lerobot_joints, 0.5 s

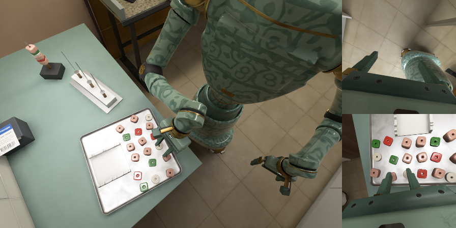R joints 47 15 -54 112 70 -148 -47, 502 -101 815, 46 -18 -87, -34 -94 1, 39. L joints -8 34 -4 124 71 -120 62, 305 323 674, 0 0 -100, 0 -100 0, 110. Torso joints 247. Base. Camera 606 -28 1413, -37 -19 -91, -54 84 5
{"right_j1.pos": 47.1, "right_j2.pos": 15.4, "right_j3.pos": -53.7, "right_j4.pos": 112.5, "right_j5.pos": 69.7, "right_j6.pos": -147.7, "right_j7.pos": -46.9, "right_grip.pos": 36, "left_j1.pos": -8.5, "left_j2.pos": 33.9, "left_j3.pos": -4.0, "left_j4.pos": 124.3, "left_j5.pos": 71.0, "left_j6.pos": -120.0, "left_j7.pos": 62.3, "left_grip.pos": 100, "t1.pos": 247.4, "forward.pos": 0.0, "left.pos": 0.0, "turn_left.pos": 0.0}

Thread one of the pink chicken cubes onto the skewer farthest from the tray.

{"right_j1.pos": 49.8, "right_j2.pos": 11.5, "right_j3.pos": -53.7, "right_j4.pos": 106.8, "right_j5.pos": 71.3, "right_j6.pos": -145.2, "right_j7.pos": -49.3, "right_grip.pos": 36, "left_j1.pos": -8.5, "left_j2.pos": 33.9, "left_j3.pos": -3.9, "left_j4.pos": 124.3, "left_j5.pos": 71.0, "left_j6.pos": -119.9, "left_j7.pos": 62.2, "left_grip.pos": 100, "t1.pos": 247.4, "forward.pos": 0.0, "left.pos": 0.0, "turn_left.pos": 0.0}
